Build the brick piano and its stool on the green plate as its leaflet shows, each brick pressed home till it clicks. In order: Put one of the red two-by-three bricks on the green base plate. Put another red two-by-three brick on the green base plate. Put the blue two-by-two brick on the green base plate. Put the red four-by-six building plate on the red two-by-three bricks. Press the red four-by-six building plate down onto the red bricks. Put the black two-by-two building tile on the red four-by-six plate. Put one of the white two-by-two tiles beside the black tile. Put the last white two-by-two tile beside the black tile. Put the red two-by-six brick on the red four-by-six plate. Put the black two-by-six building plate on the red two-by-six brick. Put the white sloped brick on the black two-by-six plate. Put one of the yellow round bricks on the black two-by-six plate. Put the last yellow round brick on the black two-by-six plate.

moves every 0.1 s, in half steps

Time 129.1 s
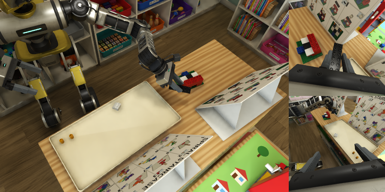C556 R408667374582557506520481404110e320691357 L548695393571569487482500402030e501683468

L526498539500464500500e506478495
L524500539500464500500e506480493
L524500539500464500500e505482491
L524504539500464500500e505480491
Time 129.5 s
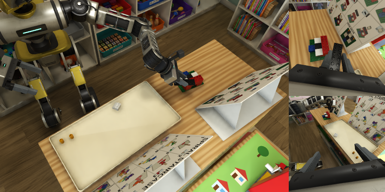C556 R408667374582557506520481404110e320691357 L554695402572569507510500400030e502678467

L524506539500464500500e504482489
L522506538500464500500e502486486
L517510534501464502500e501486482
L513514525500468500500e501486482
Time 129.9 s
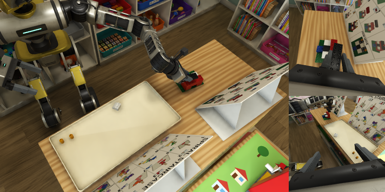C556 R408667374582557506520481404110e320691357 L559697410567569526537500407030e503674464

L507518516500476500500e500490485
L504522509500486500500e500494491
L501524502e502490504
L500518500
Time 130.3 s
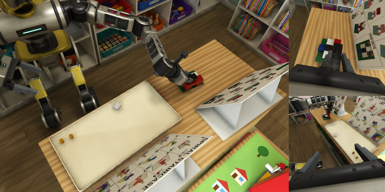C556 R408667374582557506520481404110e320692357 L559702412565569533545500411030e503672462

L500510500
L500506500
hold
hold
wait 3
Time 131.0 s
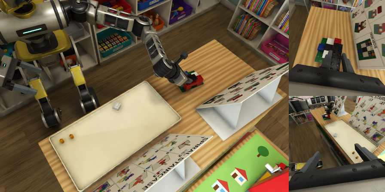C556 R408667374582557506520481404110e320691357 L559703412565569532545500411030e503672463

L520504511e503486507
L540510521501500502500e504484509
L545514526e503488512
L538516520e501496508
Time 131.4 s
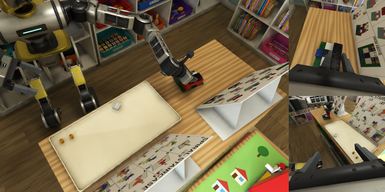C556 R408667374582557506520481404110e320691357 L567706416564570533545501411030e504670464

L523514512e500504504
L506512504
L500508500
L500506500
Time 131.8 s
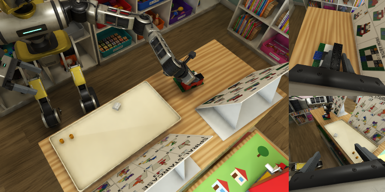C556 R408667374582557506520481404110e320691357 L569708417564569532545500411030e504671465

L498506501
L498504501
hold
L499504498
L501504497
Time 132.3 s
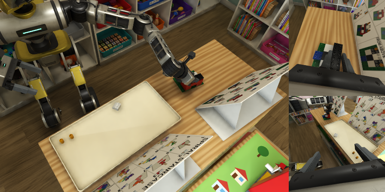C556 R408667374582557506520481404110e320692357 L569708417565569533545500411030e504671465

L504504498
L502506499
L500508500
L498504501
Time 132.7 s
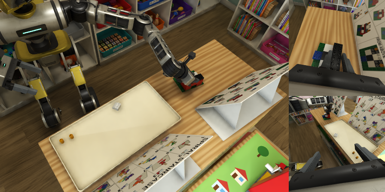C556 R408667374582557506520481404110e320692357 L569709417565569533545500411030e503671464

L498502501
L500500500
hold
hold
L500500500500500500510
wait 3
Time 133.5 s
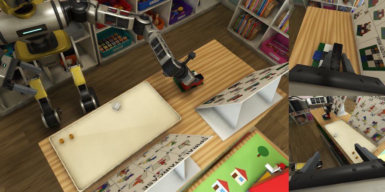C556 R408667374582557506520481404110e320692357 L569709417565569533545500411030e503671465

hold
hold
hold
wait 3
L500496500
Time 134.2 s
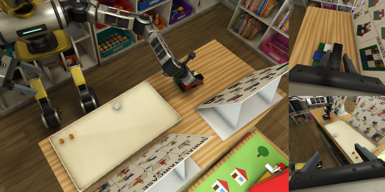C556 R408667374582557506520481404110e320692357 L569708417564569533545500411040e503671465

L500490500
L500484500
L500482500500502500500
L501486497500510500500
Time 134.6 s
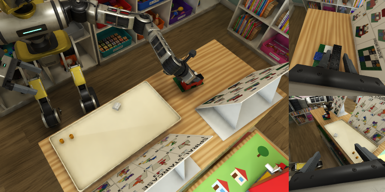C556 R408667374582557506520481404110e320692357 L569705417565569531543500410040e504670465

L501494497500520500500
L504498498500530500500
L504498498498534501500
L504498498498536501500
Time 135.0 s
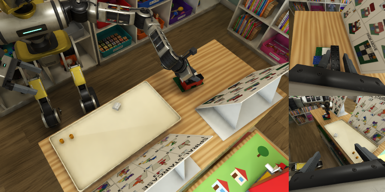C556 R408667374582557506520481404110e320692357 L570704416570569515522500402040e504669473

L503498497500536500500
L501498497500536500500
L501498497500536500500
L502500499501536502500
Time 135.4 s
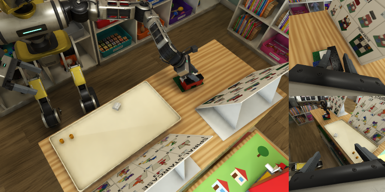C556 R408667374582557506520481404110e320692357 L570704416572569498497500400040e504667484

L502500499501536502500
L499500498500536500500
L499502498498536501500
L499502498498536501500
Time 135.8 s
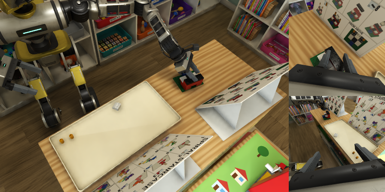C556 R408667374582557506520481404110e320692357 L570704415567570476467500406040e502664493

L500500500500536500500
L497500499501536502500
L497502499501536502500
L498502501500536500500
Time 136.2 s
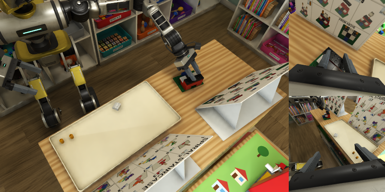C556 R408667374582557506520481404110e320692357 L570704415559570461445500417040e500661499

L498502501500536500500
L498502501500536500500
L497502499500536500500
L496502500500536500500
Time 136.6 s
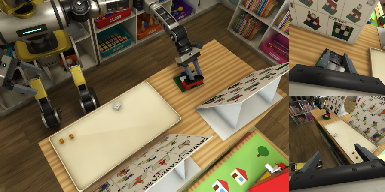C556 R408667374582557506520481404110e320692357 L569705415545570444422500437040e499660502

L496502500500534500500
L496502500500532500500
L495502498500526500500
L497502497500516500500
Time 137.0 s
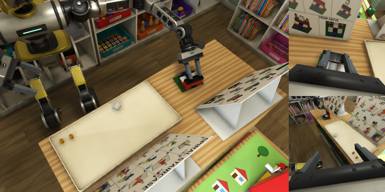C556 R408667374582557506520481404110e320692357 L568705415533570437411500454040e499660501

hold
hold
hold
L500508500502500499500
L501514502502502499500
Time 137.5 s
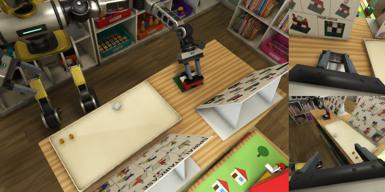C556 R408667374582557506520481404110e320692357 L568706415531570436410500456040e500661500

L501516502503502501500
L500516500
L499524503505500498500
L497528503508500494500
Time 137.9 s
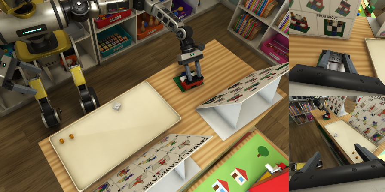C556 R408667374582557506520481404110e320691357 L568707415531570436410501457040e500661500

L496532506509500496500
L497536508
L497538508507502506500
L497540508505502511500
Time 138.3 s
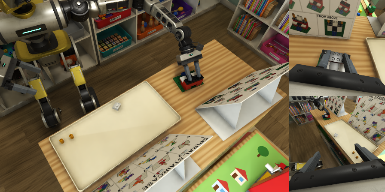C556 R408667374582557506520481404110e320692357 L568708415533570436410503456040e500661501

L499540507505502515500
L498540505505502515500
hold
L499540503510502507503
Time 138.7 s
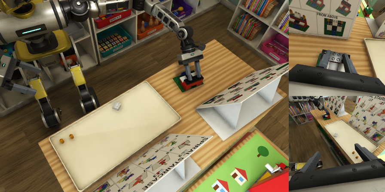C556 R407667374582557506520481404110e320692357 L568708415529569434410497457040e500662500

L500540500510500502503
L500538500510500498500
L501538502512502497500
L499538503514502496500
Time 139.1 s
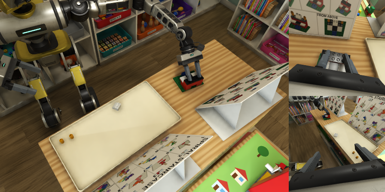C556 R408667374582557506520481404110e320692357 L568708415532570436410501456043e500661500

L497538503510502502500
L498536505504502509500
L497526503
L497514503505502502500
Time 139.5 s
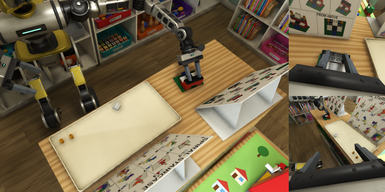C556 R408667374582557506520481404110e320692357 L568708415531570435410500457043e500661500

L499508503
L499504503
L498504501503500501500
L500504500502500499500
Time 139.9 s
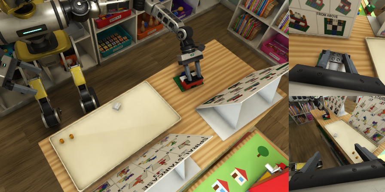C556 R408667374582557506520481404110e320691357 L568708415530571436410500457043e500661500

hold
hold
L500492500
L497480499501500502503
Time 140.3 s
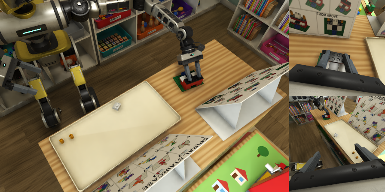C556 R408667374582557506520481404110e320691357 L568708415530571437410500457043e500661500

L487474495501494502500
L474478492503488501500
L455482488504486500500
L436486481505484502500
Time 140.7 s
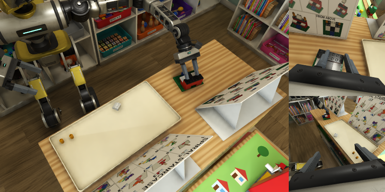C556 R408667374582557506520481404110e320691357 L562703413534573440413500451046e499659503

L420490475503482503500
L412494472504482505500
L407496470504482505500
L406498468504482505500
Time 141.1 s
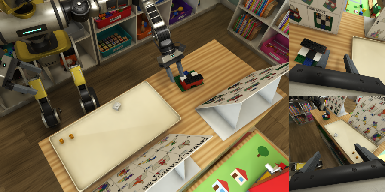C556 R408667374582557506520481404110e320691357 L546701408539575447419500441046e498658504

L405500470504482505500
L405502470504482505500
L407504470504482505500e518520452
L407506470504482505500e519522441
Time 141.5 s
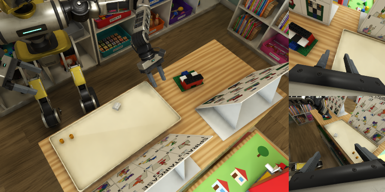C556 R408667374582557506520481404110e320691357 L522701401544578456429501429046e501662497

L405506470504482505500e518522428
L405506470502482505500
L405508470502482505500
L405512470504482505500
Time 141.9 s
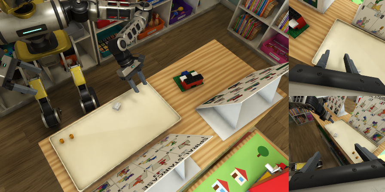C556 R408667374582557506520481404110e320691357 L501703394547581464440500420046e504667479

L405514469504484505500
L405514470502484505500
L409516473502482505500e478508394
L416520474504482505500e477482401
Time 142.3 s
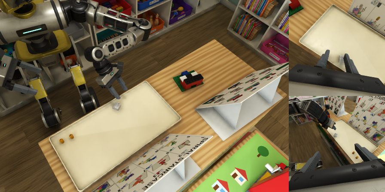C556 R408667374582557506520481404110e320691357 L480706387548583473451500413046e501673455

L434526480502484505500e480480426
L452530487502488505500e481490447
L475530494502494504500e491494475
L492528497e499488494
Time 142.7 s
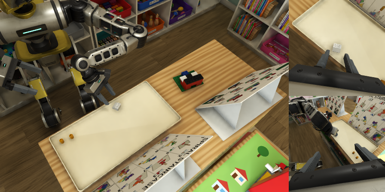C556 R408667374582557506520481404110e320691357 L469712384548585479459501409046e498669443

L500520500e499486498
L501512502e500488500
hold
hold
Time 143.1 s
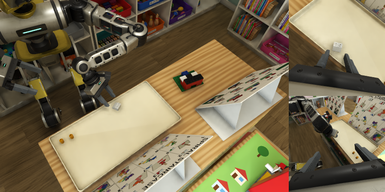C556 R408667374582557506520481404110e320691357 L469715384548585479459500409046e498667443

hold
L526500488
L548504480498500501500
L541512484
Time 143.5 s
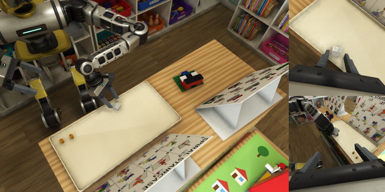C556 R408667374582557506520481404110e320691357 L475715382548585478459500409046e499667445

L523520492
L510524498
L502522499
L500512500
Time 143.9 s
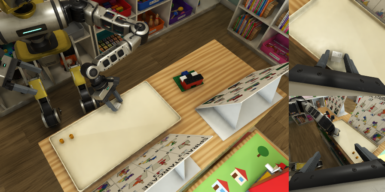C556 R408667374582557506520481404110e320691357 L478720381548585478459499409046e499669447

hold
hold
L500500500500500500490
hold
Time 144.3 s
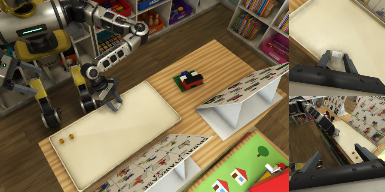C556 R408667374582557506520481404110e320691357 L478720381548585478459499409043e499669447

hold
hold
L500500500500500500464
hold
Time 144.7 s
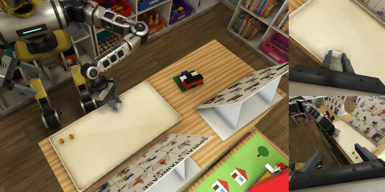C556 R408667374582557506520481404110e320691357 L478720381548585478459499409030e499669447

hold
hold
L500490500
L498478501
L500470500
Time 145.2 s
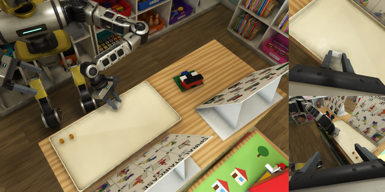C556 R408667374582557506520481404110e320691357 L477717381548585478459499409030e499668447

L503464501
L513456505500506500500
L529450511500512500500
L551452521500516500500
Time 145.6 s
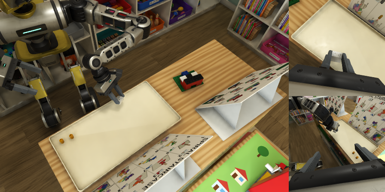C556 R408667374582557506520481404110e320691357 L482707383546585475453499412030e501664451

L572456529500518500500
L586464536502518499500
L592470538500518500500
L592476538499520498500
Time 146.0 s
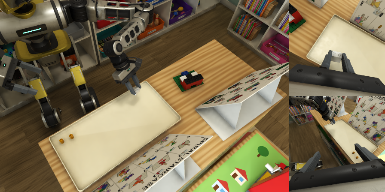C556 R408667374582557506520481404110e320691357 L501700391542585469441499419030e505660472

L592478539499520498500
L594482539500518500500
L594486539500518500500
L592490539502520499500
